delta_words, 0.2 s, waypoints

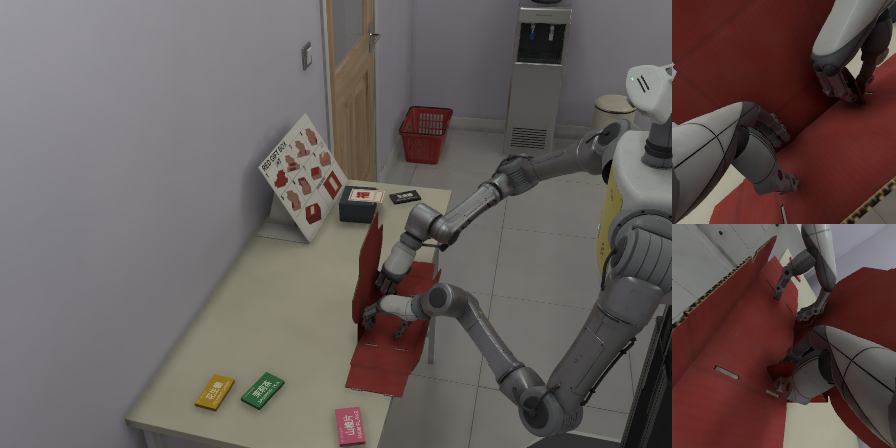R 96 1192 1451, -31 93 18, -49 0 -87, 0, tips 17 43 133, 24 57 135, 6 54 134, -11 52 129. L 74 1182 1288, -28 95 13, 86 31 -41, 53, tips 13 -15 134, 25 -85 136, 6 -84 135, -11 -87 131. Base. Camera 2064, -3 55 83, 100 5 0

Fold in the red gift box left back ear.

R right 3 down 12 away 1 tipright 1t504535481i496479491m499491495r500500500 L right 3 up 1 near 12 ccw 1 tipright 3 open 1t500500500i499500500m500498500r500501500 B500500500
